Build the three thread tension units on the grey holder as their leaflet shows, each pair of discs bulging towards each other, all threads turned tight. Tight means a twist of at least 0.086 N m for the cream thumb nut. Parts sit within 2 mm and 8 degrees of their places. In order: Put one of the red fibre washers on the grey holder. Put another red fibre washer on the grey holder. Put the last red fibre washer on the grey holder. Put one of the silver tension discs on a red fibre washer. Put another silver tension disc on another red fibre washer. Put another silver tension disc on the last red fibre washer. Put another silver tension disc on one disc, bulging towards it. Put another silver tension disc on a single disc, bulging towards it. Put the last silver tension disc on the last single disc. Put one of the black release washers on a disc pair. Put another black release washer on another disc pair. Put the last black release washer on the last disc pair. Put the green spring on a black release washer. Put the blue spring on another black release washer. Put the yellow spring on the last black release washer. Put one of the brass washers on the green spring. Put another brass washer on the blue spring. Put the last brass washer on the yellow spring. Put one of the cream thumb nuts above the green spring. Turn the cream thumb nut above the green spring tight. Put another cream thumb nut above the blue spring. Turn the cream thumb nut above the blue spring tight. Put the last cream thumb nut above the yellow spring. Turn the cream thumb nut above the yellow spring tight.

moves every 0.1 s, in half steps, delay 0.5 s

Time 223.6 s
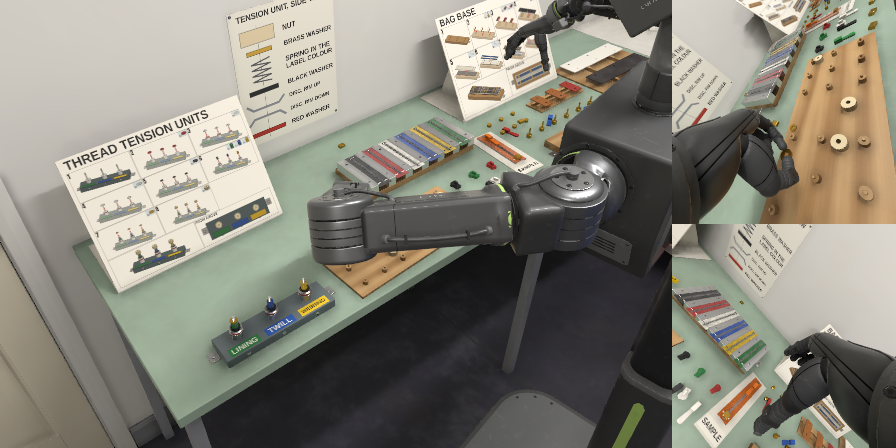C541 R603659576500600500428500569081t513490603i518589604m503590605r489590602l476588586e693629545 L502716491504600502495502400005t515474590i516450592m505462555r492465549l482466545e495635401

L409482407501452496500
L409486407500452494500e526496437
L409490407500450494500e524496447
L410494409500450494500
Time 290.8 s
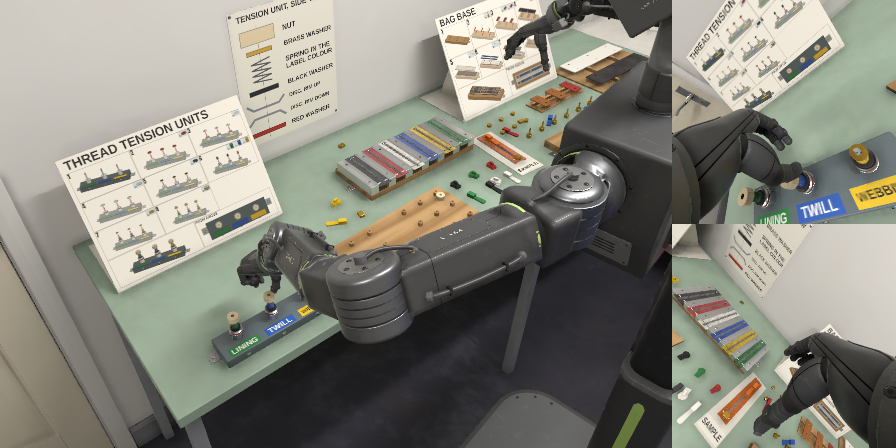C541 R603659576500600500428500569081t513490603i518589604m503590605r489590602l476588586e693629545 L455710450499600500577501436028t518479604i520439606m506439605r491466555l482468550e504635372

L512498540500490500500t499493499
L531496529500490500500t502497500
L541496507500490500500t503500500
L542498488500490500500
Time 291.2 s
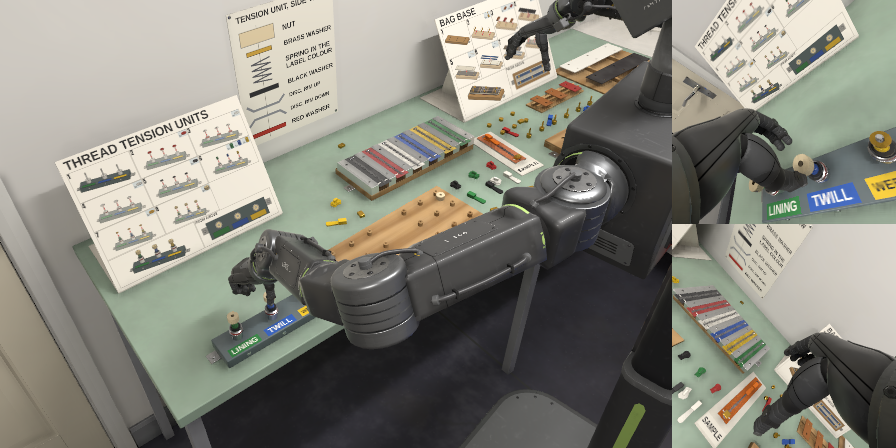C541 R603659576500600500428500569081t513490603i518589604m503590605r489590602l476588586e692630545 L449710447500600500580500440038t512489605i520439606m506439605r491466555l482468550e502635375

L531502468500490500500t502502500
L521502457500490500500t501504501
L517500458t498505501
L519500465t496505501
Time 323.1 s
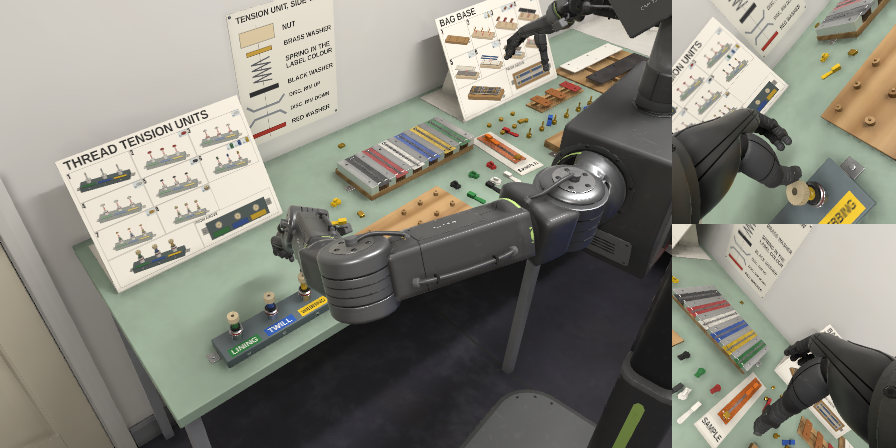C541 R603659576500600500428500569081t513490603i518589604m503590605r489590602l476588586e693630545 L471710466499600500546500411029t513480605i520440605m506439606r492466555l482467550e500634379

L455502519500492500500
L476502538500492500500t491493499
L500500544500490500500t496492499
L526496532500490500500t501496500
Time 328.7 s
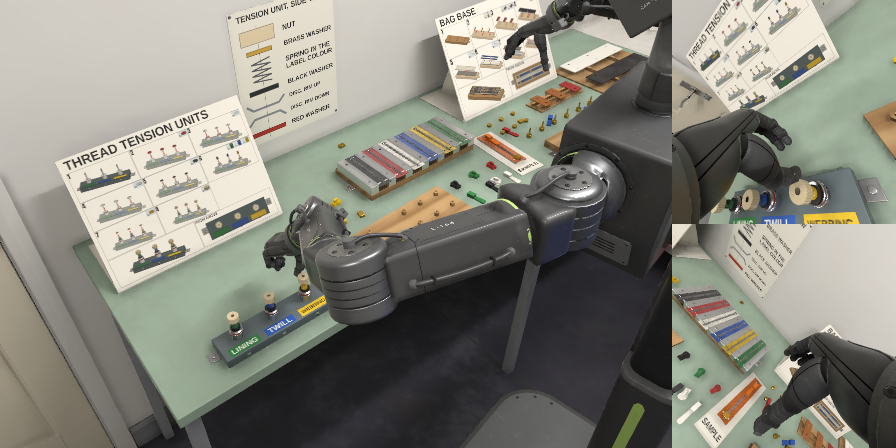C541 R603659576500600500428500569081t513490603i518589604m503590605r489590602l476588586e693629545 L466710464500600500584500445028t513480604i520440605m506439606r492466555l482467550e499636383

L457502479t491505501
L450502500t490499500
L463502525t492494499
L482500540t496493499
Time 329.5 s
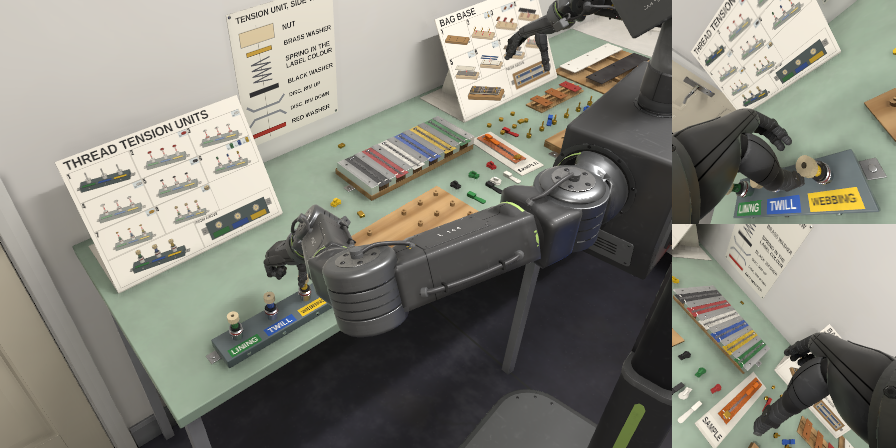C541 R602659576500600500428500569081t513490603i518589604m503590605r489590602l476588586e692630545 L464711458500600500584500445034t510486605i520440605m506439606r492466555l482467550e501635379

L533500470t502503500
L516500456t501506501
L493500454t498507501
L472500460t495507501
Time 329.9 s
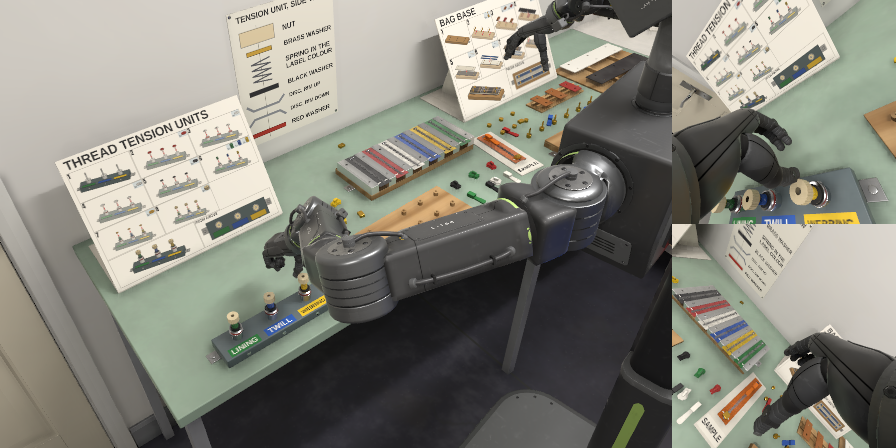C541 R603659576500600500428500569081t513490603i518589604m503590605r489590602l476588586e693629545 L466710464500600500584500445028t511479604i520440605m506439606r492466555l482467550e499636383

L459502479t492505500
L452502499t491499500
L463500525t492494499
L482500540t496493499e482494545
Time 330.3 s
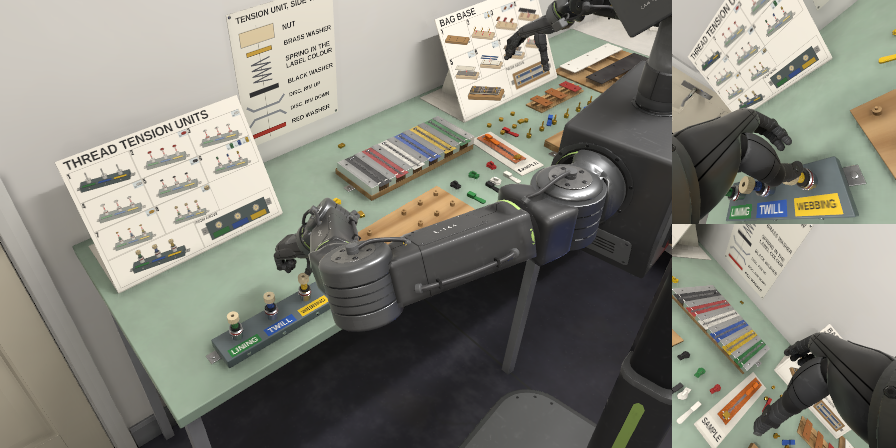C541 R603659577500600500428500569081t513490603i518589604m503590605r489590602l476588586e693629545 L470710460500600500584500445029t521481604i520440605m506439606r492466555l482467550e501636378

L510498541t499495499
L530496531t503497500
L543496511
L545498489t504501501
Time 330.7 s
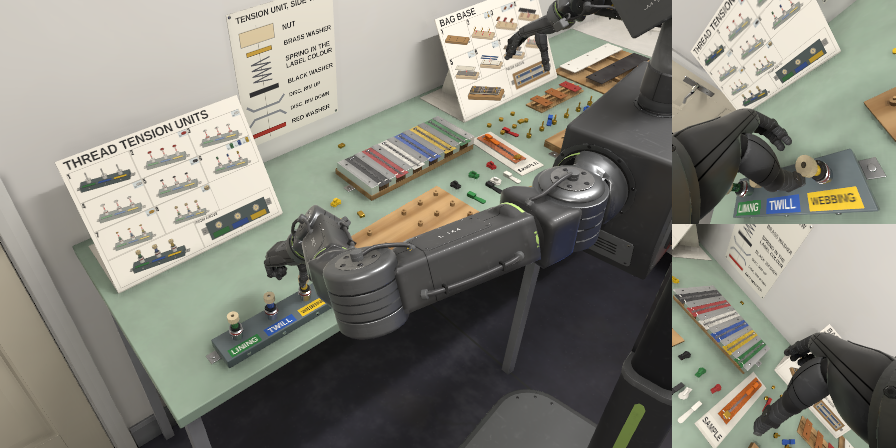C541 R603659576500600500428500569081t513490603i518589604m503590605r489590602l476588586e692630545 L464711458500600500584500445035t511487605i520440605m506439606r492466555l482467550e501636379

L533500470
L521502457t501506501
L516502456t498507501
L519502463t496507501
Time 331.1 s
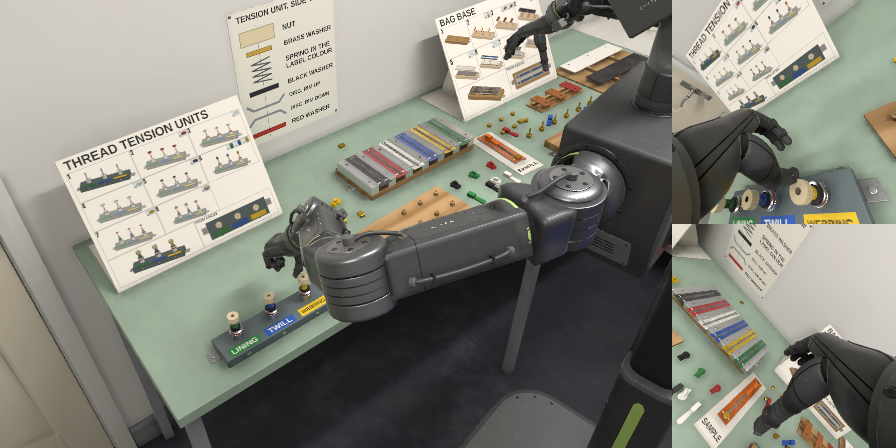C541 R603659576500600500428500569081t513490603i518589604m503590605r489590602l476588586e692629545 L466711464500600500584500445028t511479604i520440605m506439606r492466555l482467550e499635383

L514500475t493505500
Lt496501500
Lt499498500
Lt500497500
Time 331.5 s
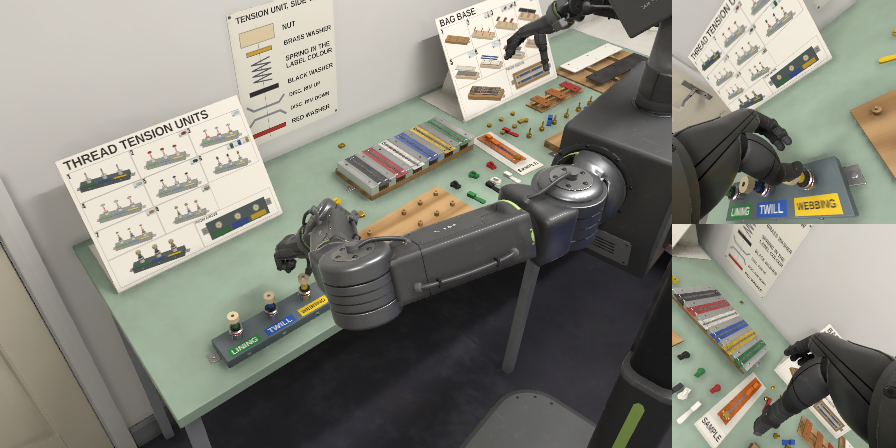C541 R603659576500600500428500569081t513490603i518589604m503590605r489590602l476588586e693629545 L471711460499600500584500445029t519481605i520440605m506439606r492466555l482467550e501636378

hold
hold
L506500515
L508500529
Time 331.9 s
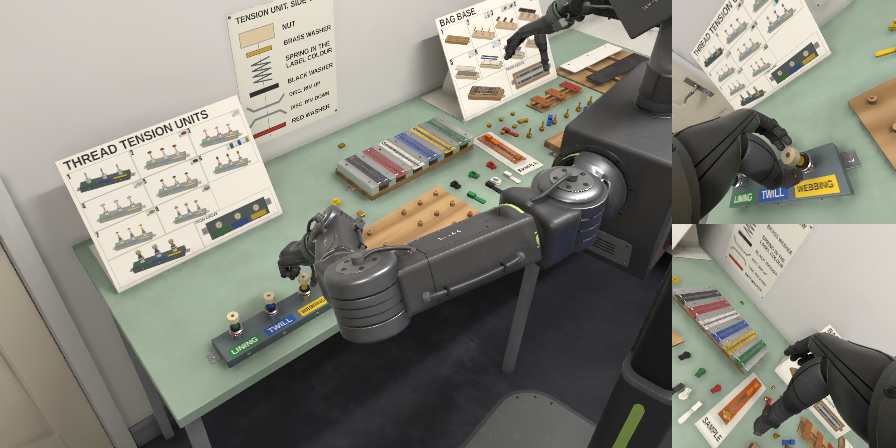C541 R603659576500600500428500569081t513490603i518589604m503590605r489590602l476588586e692630545 L472711457500600500584500445033t512484605i520440605m506439606r492466555l482467550e502636376

L497500532
L483498521
L480498497
L485498475
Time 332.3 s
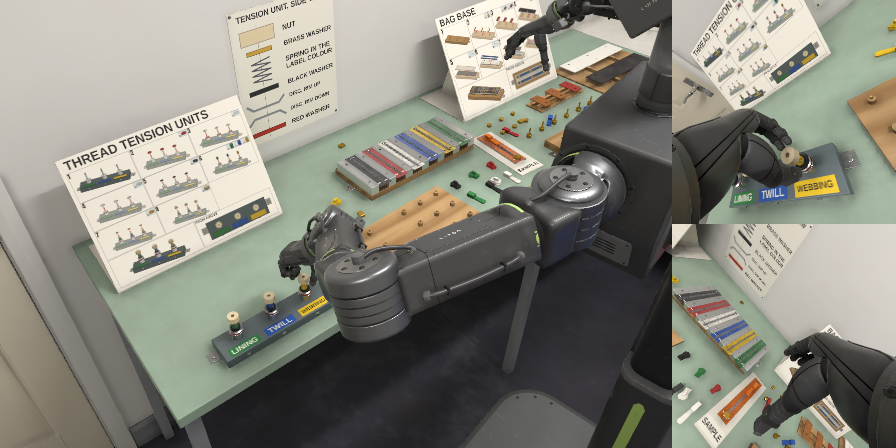C541 R603659576500600500428500569081t513490603i518589604m503590605r489590602l476588586e692630545 L473711457500600500584500445031t512482605i520440605m506439606r492466555l482467550e502636376

L480498466
L476498465t497498499
L491500469t496496499
L515500479t496494499
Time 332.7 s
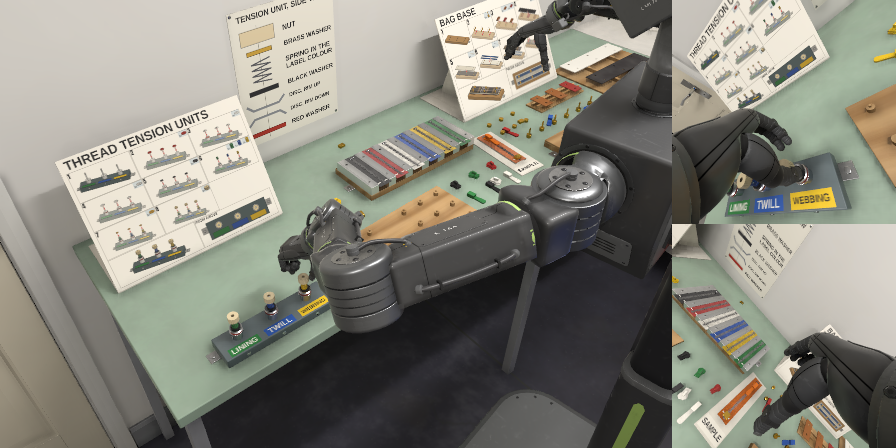C541 R603659576500600500428500569081t513490603i518589604m503590605r489590602l476588586e692630545 L471711461500600499584500445032t513483605i520440605m506439606r492466555l482467550e500636380

L532500495t498495499
L537498512t500499500
L527498530t501501500
L514500535e483496536
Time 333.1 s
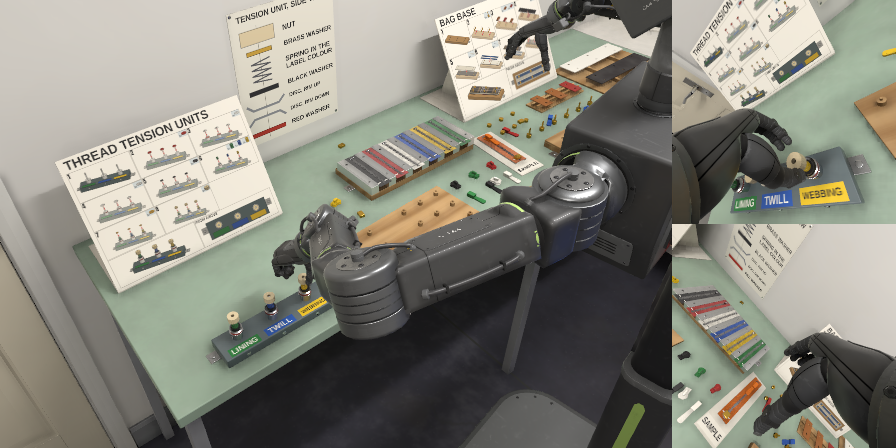C541 R603659576500600500428500569081t513490603i518589604m503590605r489590602l476588586e692630545 L469711457500600500584500446033t513485605i520440605m506439606r492466555l482467550e502636376

L495500533
L481500520
L478498496
L483498476
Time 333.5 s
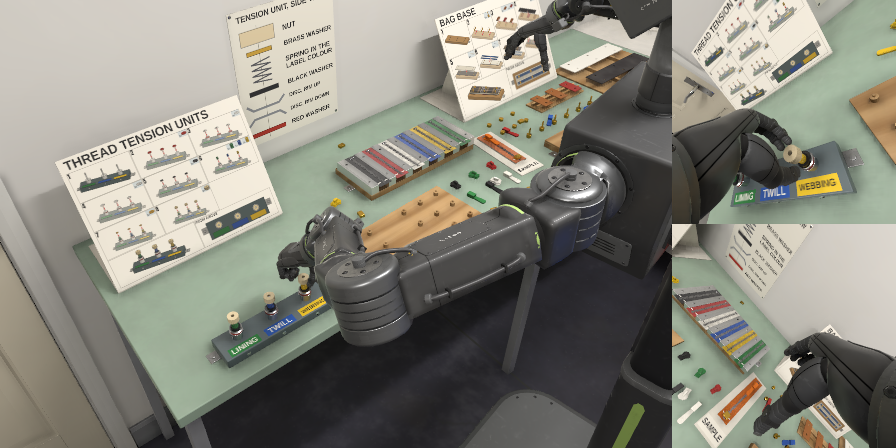C541 R603659576500600500428500569081t513490603i518589604m503590605r489590602l476588586e692630545 L473711457499600500584500445029t512481604i520440605m506439606r492466555l482467550e502636376

L479498464
L475498463
L491500469t496496500
L515500479t496494500
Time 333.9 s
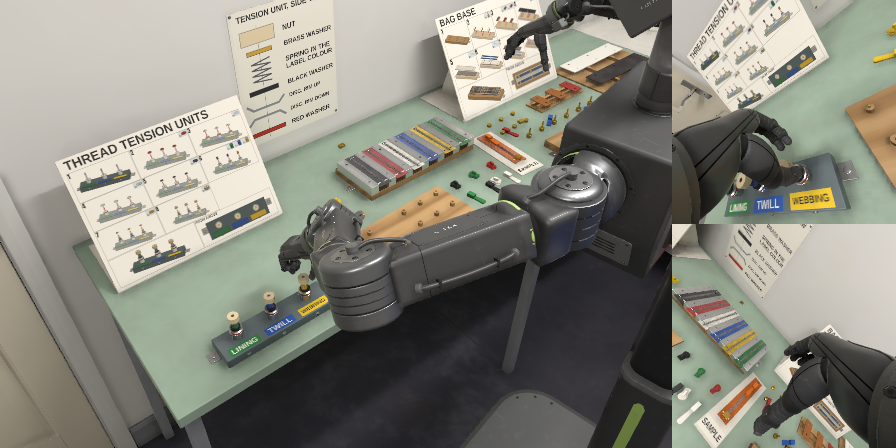C541 R603659576500600500428500569081t513490603i518589604m503590605r489590602l476588586e692629545 L471711462500600500584500445031t513483604i520440605m506439606r492466555l482467550e500636380

L532500495t497495500
L535498513t500499500
L527498528t501501500
L513498538
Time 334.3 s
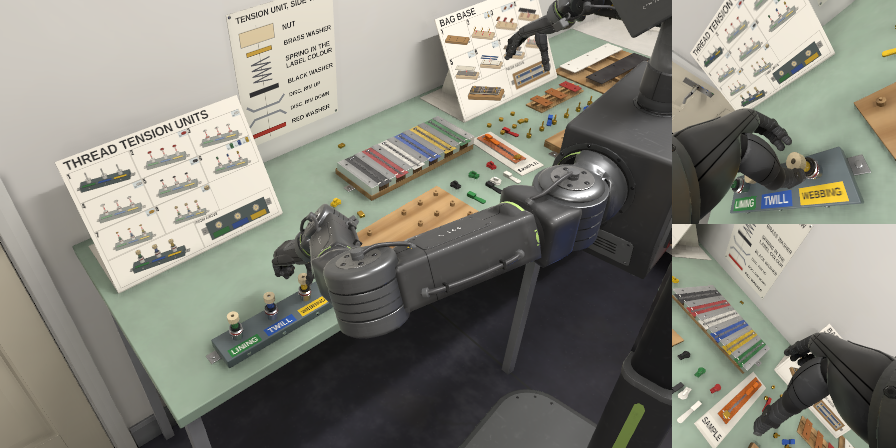C541 R603659576500600500428500569081t513490603i518589604m503590605r489590602l476588586e692629545 L469711457500600500584500446033t513485605i520440605m506439606r492466555l482467550e502636376

L495500533
L481500520
L480500495
L484498473
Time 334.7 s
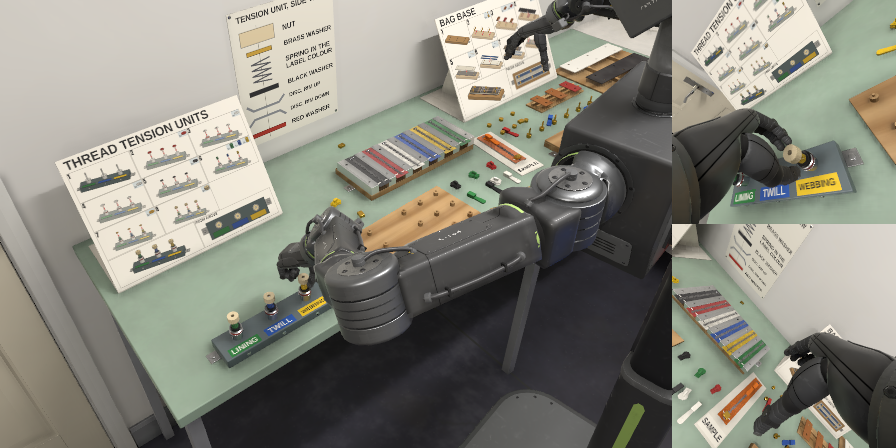C541 R603659576500600500428500569081t513490603i518589604m503590605r489590602l476588586e692629545 L473711457500600500584500445029t512481605i520440605m506439606r492466555l482467550e502636376

L479498464
L476498465t497498499
L489500470t495497499
L515500479t496495499
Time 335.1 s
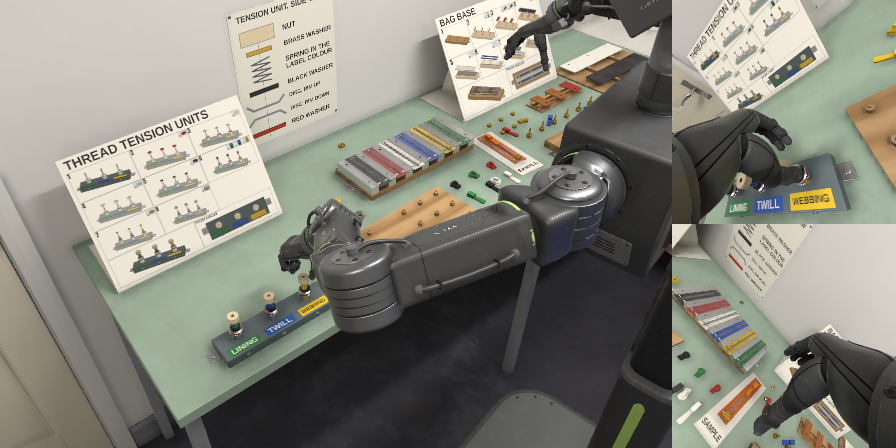C541 R603659576500600500428500569081t513490603i518589604m503590605r489590602l476588586e692629545 L471711462500600500584500445031t513483605i520440605m506439606r492466555l482467550e500636380

L532500495t497495499
L537498512t500499500e495496510
L527498530t501500500
L512498536
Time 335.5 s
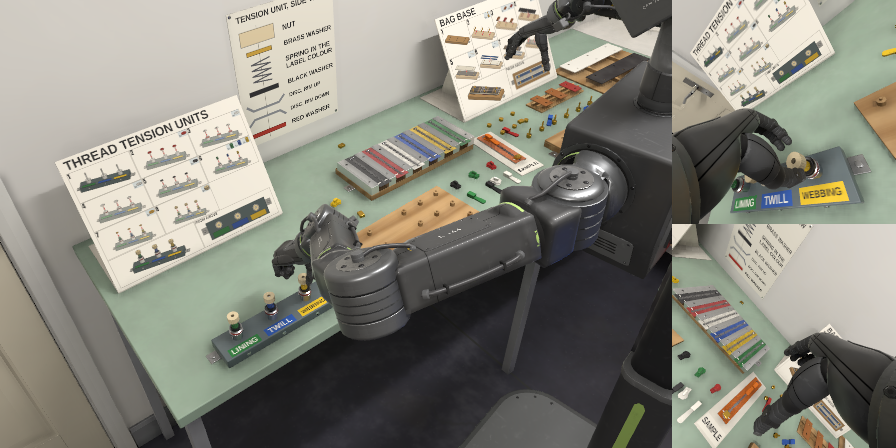C541 R603659576500600500428500569081t513490603i518589604m503590605r489590602l476588586e692629545 L469711457500600500584500445033t513485605i520440605m506439606r492466555l482467550e502636376

L492498531t501501500
L480500518
L480498495
L485498475
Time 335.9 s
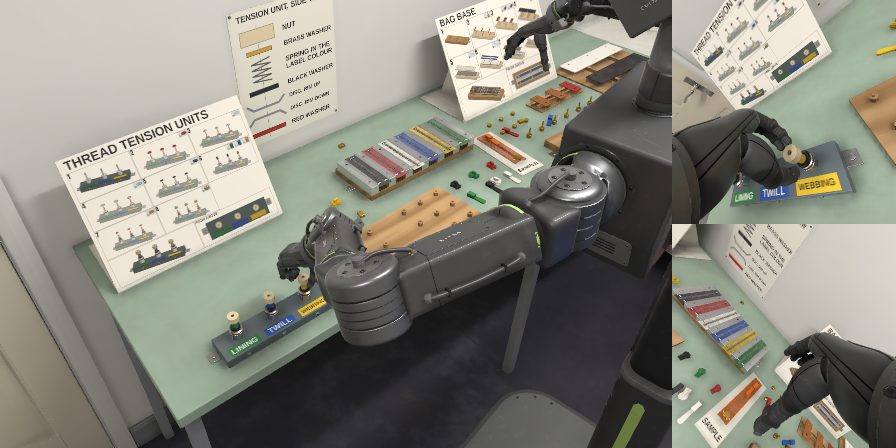C541 R603659576500600500428500569081t513490603i518589604m503590605r489590602l476588586e692630545 L473711457500600500584500445030t511481604i520440605m506439606r492466555l482467550e502636376

L480498466
L476500465
L491500469t496496500
L514500477
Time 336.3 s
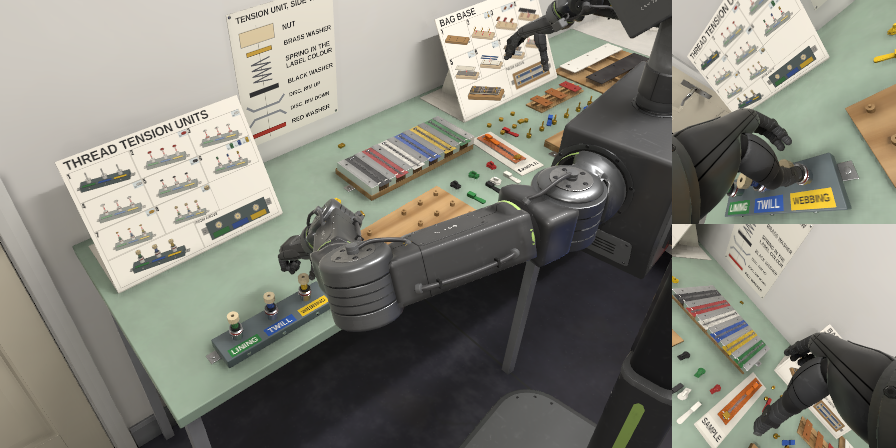C541 R603659576500600500428500569081t513490603i518589604m503590605r489590602l476588586e692630545 L471711461500600500584500445032t513483604i520440605m506439606r492466555l482467550e500636380

L527500494t498495500
L529498506t500499500
L520498511t501501500
hold
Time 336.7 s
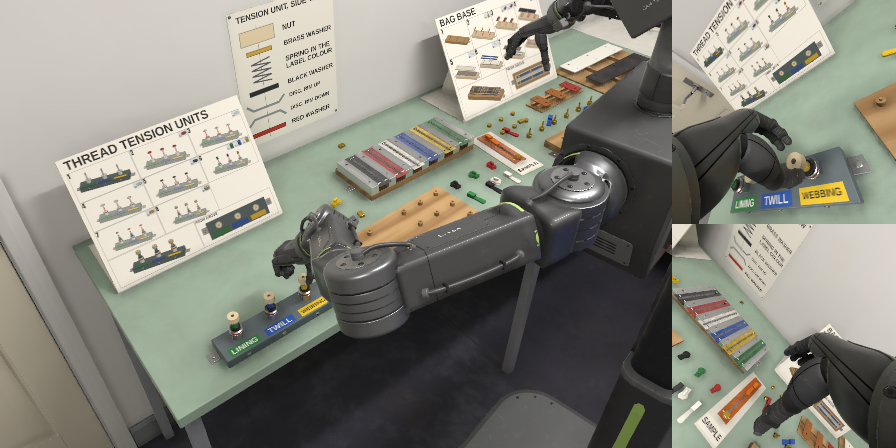C541 R603659576500600500428500569081t513490603i518589604m503590605r489590602l476588586e692630545 L469711457500600500584500445033t513485605i520440605m506439606r492466555l482467550e502636376

hold
hold
hold
L502498499
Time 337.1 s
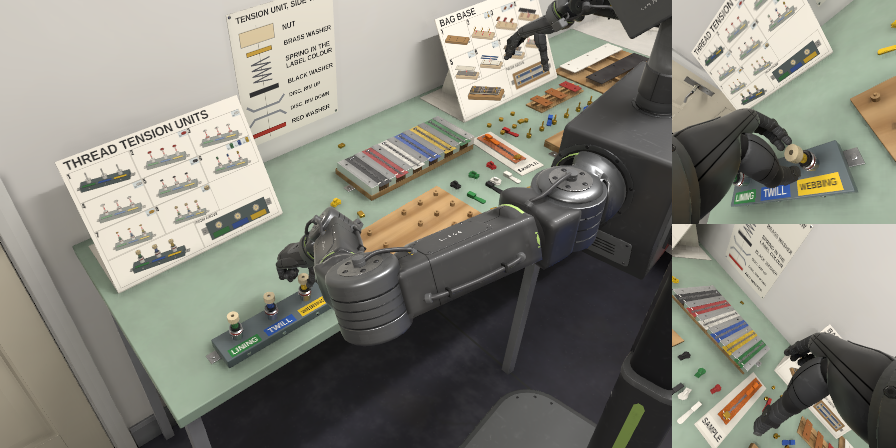C541 R603659576500600500428500569081t513490603i518589604m503590605r489590602l476588586e692630545 L472711457500600500584500445029t512481605i520440605m506439606r492466555l482467550e502636375

hold
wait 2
L502500501
hold
hold
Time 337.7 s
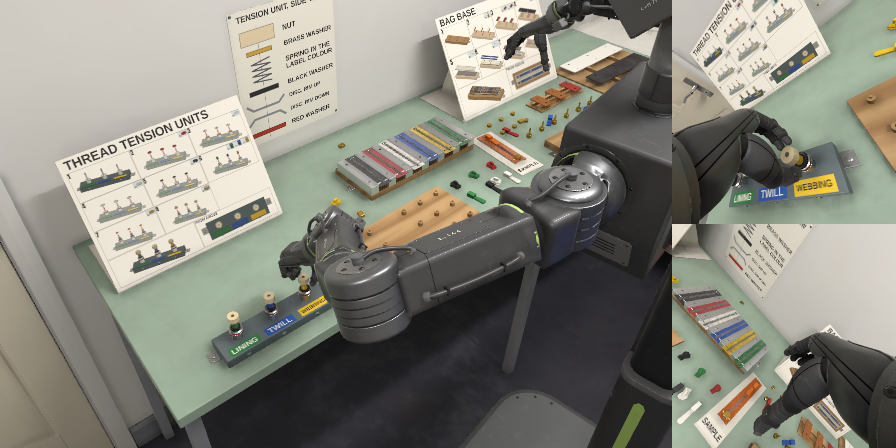C541 R603659576500600500428500569081t513490603i518589604m503590605r489590602l476588586e692630545 L473711457500600500584500445030t513482605i520440605m506439606r492466555l482467550e502636376

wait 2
Lt500495500i500505500m500506500
hold
Lt500495500i500505500m500506500
Lt500495500i500505500m500506499
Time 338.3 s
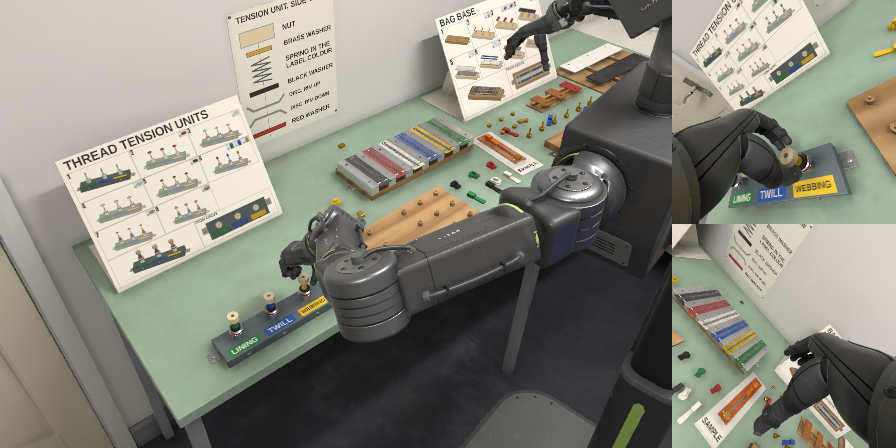C541 R603659576500600500428500569081t513490603i518589604m503590605r489590602l476588586e692630545 L473711458500600500584500445030t513482605i520440605m506439606r492466555l482467550e502636376

Lt500496500i500505500m500506499
Lt500496500i500505500m500501499
Lt500498499i500501499m499502499
L501500498t501492498i499503499m499505498r500500499l500500499
Lt501487496i499506498m499508497r500500497l501500498
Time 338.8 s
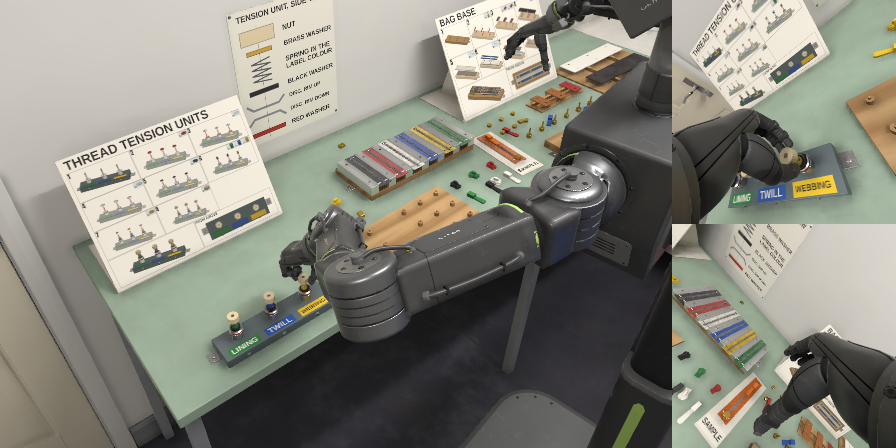C541 R603659576500600500428500569081t513490603i518589604m503590605r489590602l476588586e692630545 L473711458500600500584500445019t513476605i520446605m506445606r492466555l482467550e502636376

hold
L501498498500508500500l501500498
L501498498500522500500t501488496i499506498r500500498l500500498
L501498498500538500500r500500498l500500498
L501500498500546500500r500500498l500500498
L502500499500550500500
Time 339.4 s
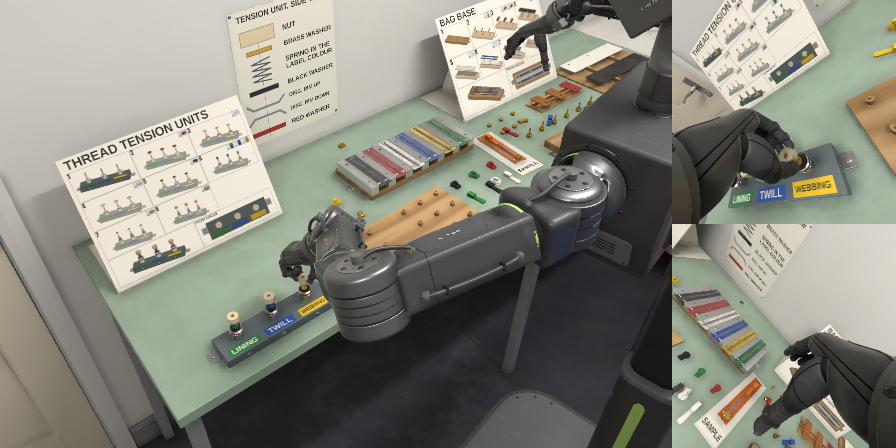C541 R603659576500600500428500569081t513490603i518589604m503590605r489590602l476588586e692630545 L473711458500600500584500445014t513474604i520448605m505447605r492466553l483467548e502636376

L502498499502552499500t499489497r500500498l500499498
L502498499502552499500e501490496
L502498499502552499500
L502498499500552500500t498488496r500499498l500499499
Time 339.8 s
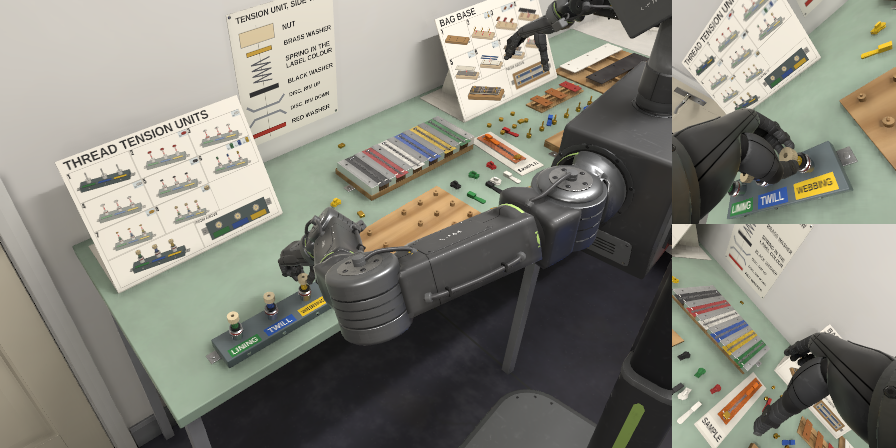C541 R603659576500600500428500569081t513490603i518589604m503590605r489590602l476588586e692630545 L473711457500600499574500433013t514474604i520449605m504447605r492466551l482467546e503636374

L502498499500552500500
L500498500500552500500i499506498m501507498l500499499
L500498500501552502500t498487496r500499499
L500498500501552502500
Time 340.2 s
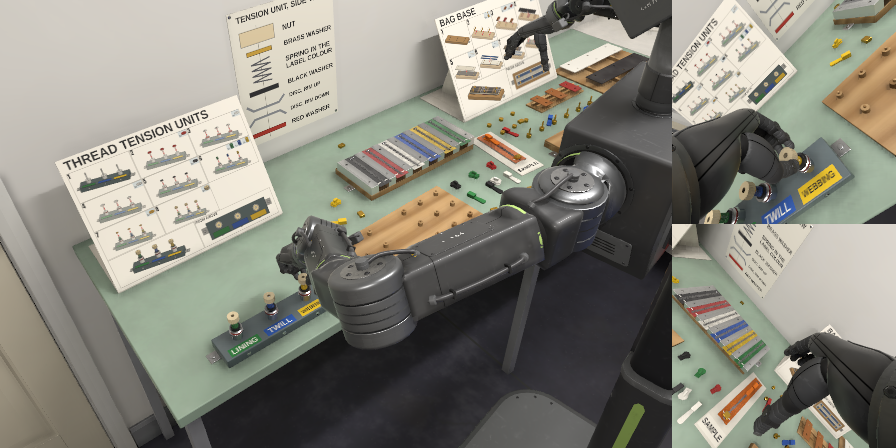C541 R602659576500600500428500569081t513490603i518589604m503590605r489590602l476588586e692630545 L473711457500600500553500415013t514474604i520449605m504448605r492466549l482466544e504635373

L502498499502554501500m500507497
L502498501502554499500t497486495i498507498r499499500
L502498501502554499500
L502498501500554500500t496485495
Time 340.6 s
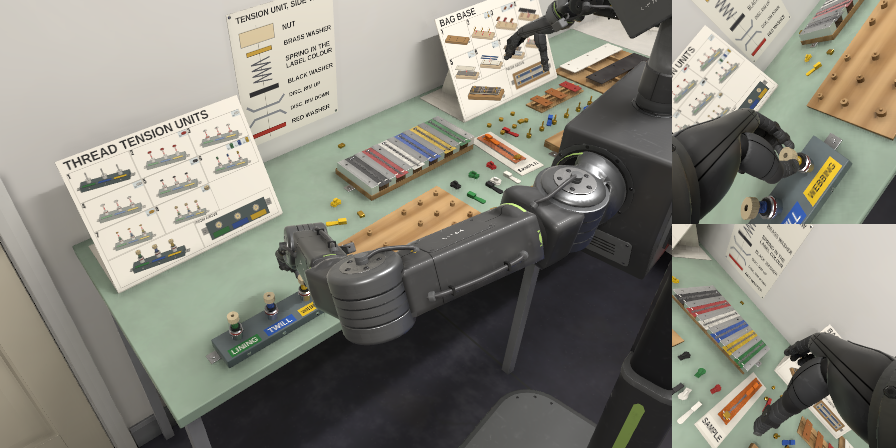C541 R603659576500600500428500569081t513490603i518589604m503590605r489590602l476588586e692630545 L473711457500600499528499404013t514473604i520449605m505448605r492465547l482465543e503634374

L502498499500554500500t495484494m500507497
L502498499500554500500t494486495
L502498499502552499500t494484494
L501498502502552499500t494484494i500507497m501508497
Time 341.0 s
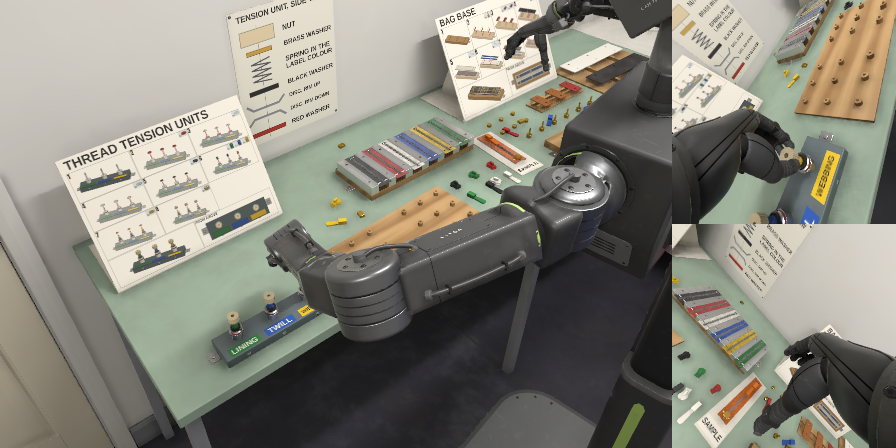C541 R603659576500600500428500569081t513490603i518589604m503590605r489590602l476588586e692630545 L473711457500600499501499400013t515474604i519449605m505448605r491464547l482465543e502635376

L501498502502552499500
L501498502500546500500t493484494m500507497
Li499506498
hold
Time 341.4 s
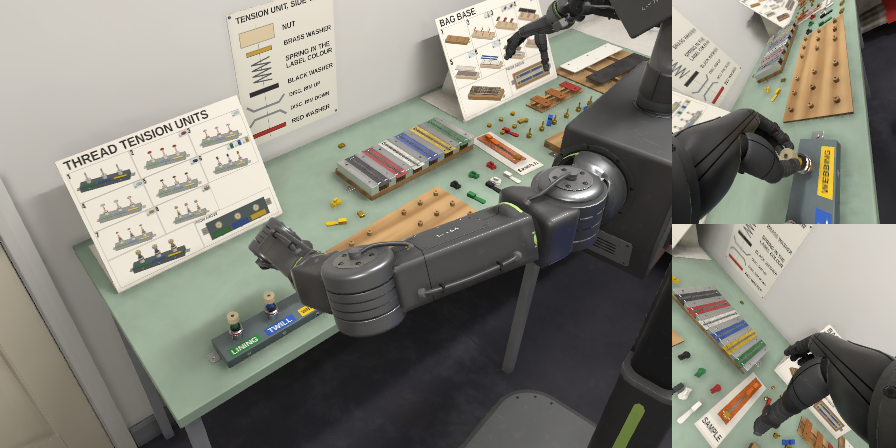C541 R603659576500600500428500569081t513490603i518589604m503590605r489590602l476588586e692630545 L473711457500600499473500404012t516473604i519450605m504449605r491464547l482465543e501637379

Lt491483493
hold
hold
L502498499500500500500
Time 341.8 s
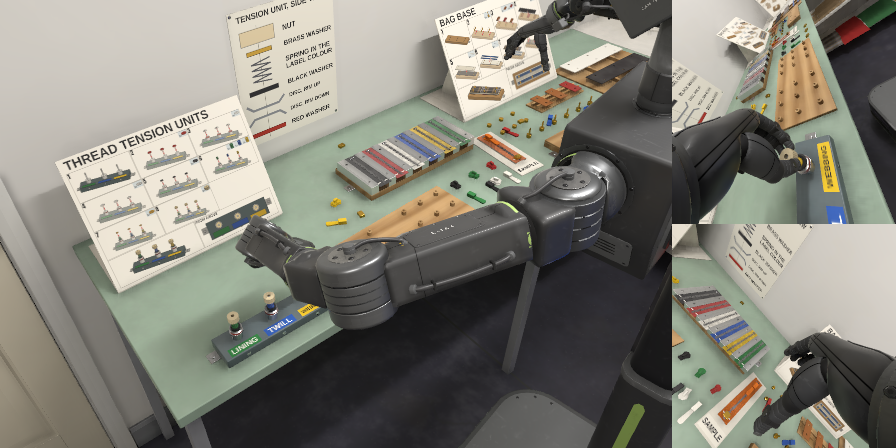C541 R603659576500600500428500569081t513490603i518589604m503590605r489590602l476588586e692630545 L473711457501600500451500413012t516474604i520450604m505449605r491464547l482465543e499638384

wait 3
Lt493486495i499505499m500505498
Lt496494498i500502499m500502499
Lt500501500i500499500m500499500
Lt500501500m500499500
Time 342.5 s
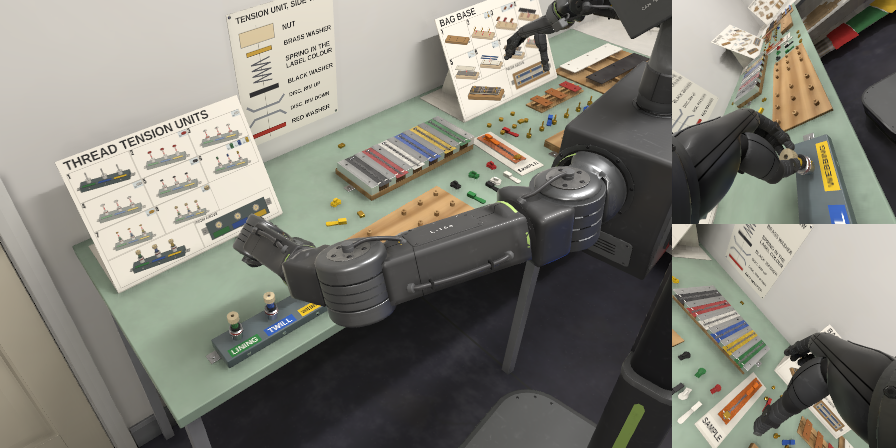C541 R603659576500600500428500569081t513490603i518589604m503590605r489590602l476588586e692630545 L473711457501600500449501414011t516473604i520450605m505449605r491464547l482465543e499639384

Lt499501500i500498500m500498500
Lt499501500i500497500m500497500
Lt498504500i500494500m500495500
Lt496506500i500493500m500494500r500501504l500500502
Lt496506500r500501503l500501503
Lt497502500m501497500r500502506
Li500498501l501502504
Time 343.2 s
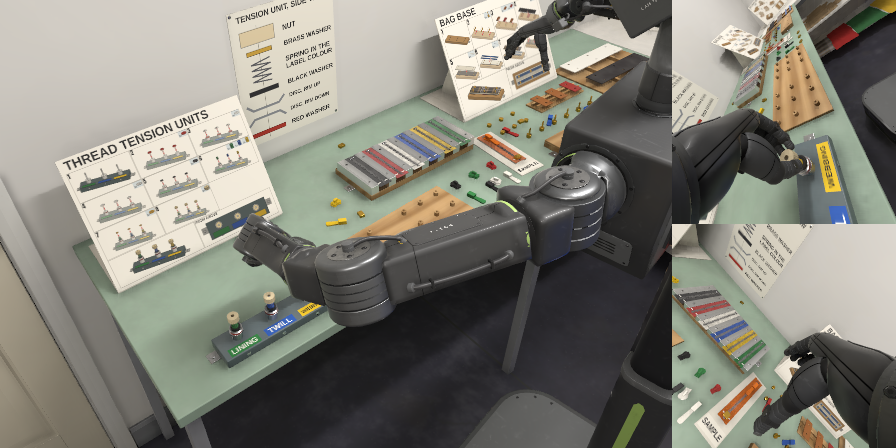C541 R603659576500600500428500569081t513490603i518589604m503590605r489590602l476588586e692630545 L473711458501600500449501414016t517476604i520449605m504448605r491464547l482465543e499639384

Lr500501504
Ll501501503
hold
hold
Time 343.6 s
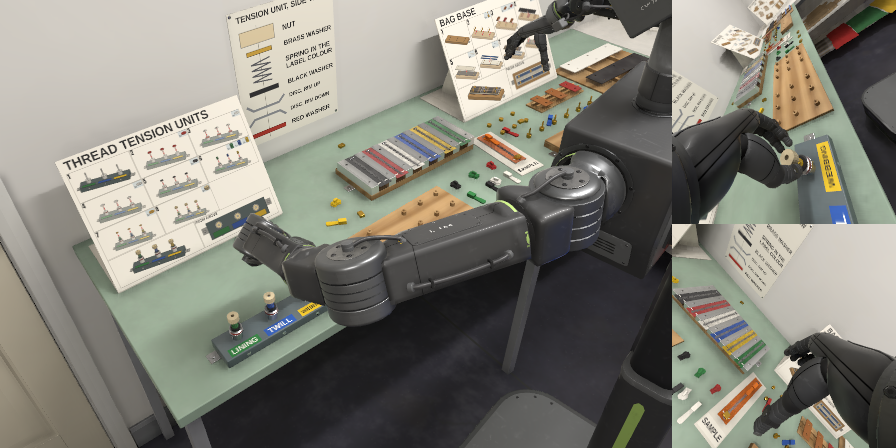C541 R603659576500600500428500569081t513490603i518589604m503590605r489590602l476588586e693629545 L473711458501600500449500414028t514482604i520442605m504441605r491465550l482466545e499639384

Ll500500501
hold
L501500498
L501500498501502502500
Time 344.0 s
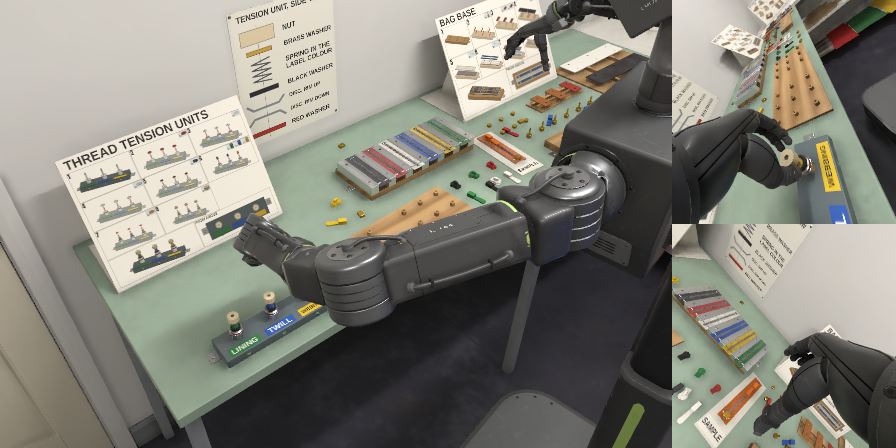C541 R603659576500600500428500569081t513490603i518589604m503590605r489590602l476588586e693629545 L473711457501600500449500414029t513481604i520440606m505441605r491467555l482467550e499639384

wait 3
L502486499
L500472500t500503500i500497500m500497500
L502450499t500508500i500492500m500491500
L508432498t500513500i500487500m500486500
L518414497t500517500i500484500m500483500
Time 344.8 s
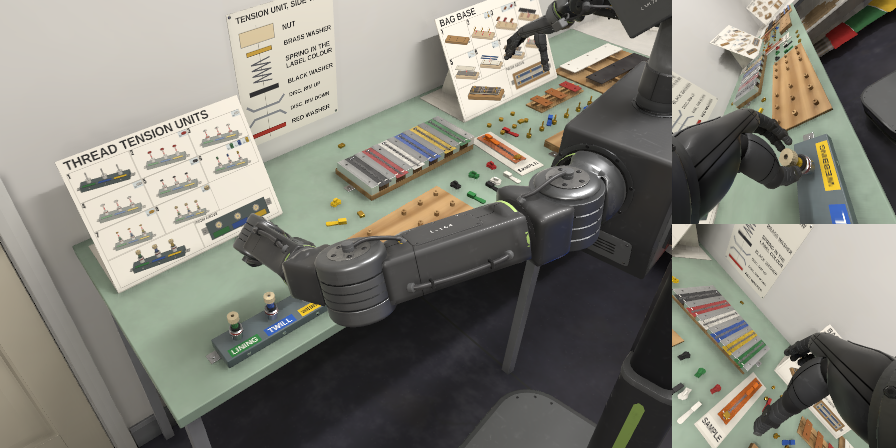C541 R603659576500600500428500569081t513490603i518589604m503590605r489590602l476588586e692629545 L473711457500600500448500415029t513481604i520440606m505441605r491467555l482467550e499639384

L527402494t500518500i500482500m500483500
L533398493t500517498i500486499m500483500
L535400492t500511498i500492499
L531418493i500496499
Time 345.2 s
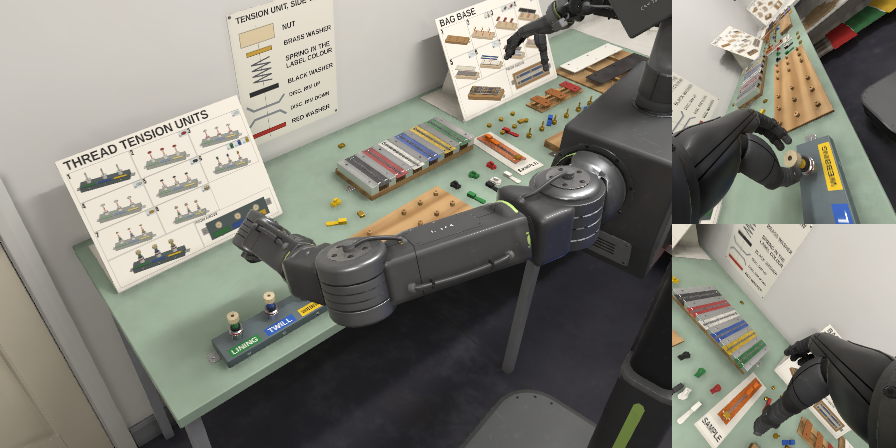C541 R603659576500600500428500569081t513490603i518589604m503590605r489590602l476588586e693629545 L473707457500600500448500415039t513486604i520435606m505435605r491467555l482467550e499637382

L524438495
L515462496t500501500
L508480498
L504492499
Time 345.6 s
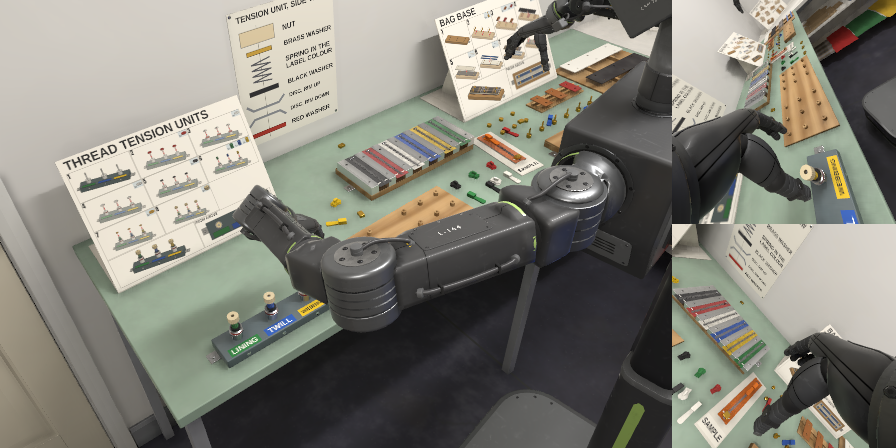C541 R603659576500600500428500569081t513490603i518589604m503590605r489590602l476588586e693629545 L477692457499600500448500415081t513507604i520415606m506413605r491467555l482467550e502633377

hold
hold
hold
hold
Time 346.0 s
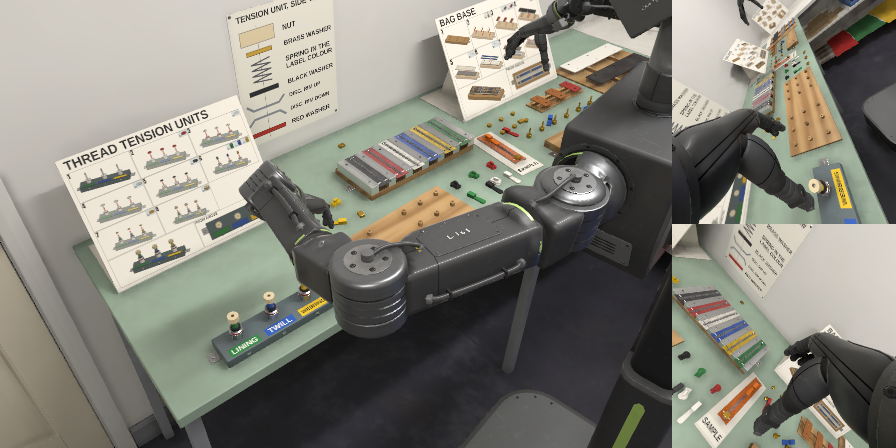C541 R603659576500600500428500569081t513490603i518589604m503590605r489590602l476588586e692630545 L480683456500600500448500415081t512511603i520412605m506410605r491467555l482467550e503631374

hold
hold
hold
hold
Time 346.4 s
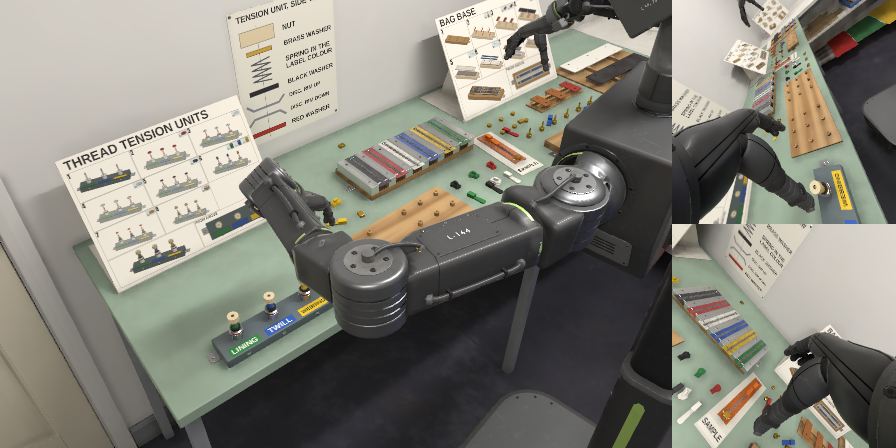C541 R603659576500600500428500569081t513490603i518589604m503590605r489590602l476588586e692630545 L480682456500600500448500415081t512511603i520412605m506410605r491467555l482467550e503631374

hold
hold
hold
hold
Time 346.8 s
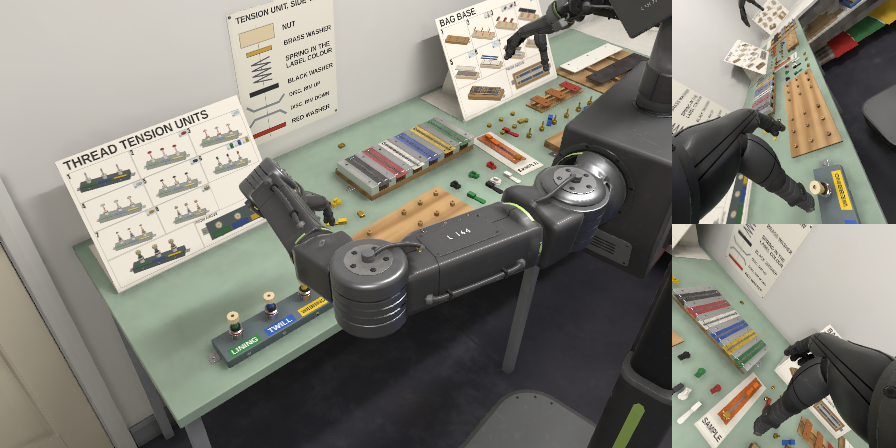C541 R603659576500600500428500569081t513490603i518589604m503590605r489590602l476588586e692630545 L480683456500600500448500415081t512511603i520412605m506410605r491467555l482467550e503631374

done
